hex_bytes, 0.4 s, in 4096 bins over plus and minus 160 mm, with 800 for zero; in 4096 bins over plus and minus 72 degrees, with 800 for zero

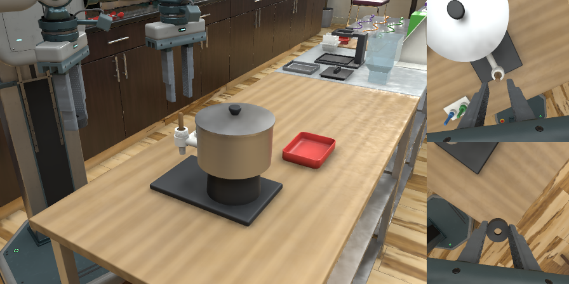R -285 340 761, 0 100 0, -9 0 -100, 41. L -82 336 895, 0 100 0, -78 0 -63, 36. Base. Camera 568, 0 46 89, 100 1 0

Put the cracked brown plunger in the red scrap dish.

8067FA7FF800800800C237FC80389F800800800B7F800800800
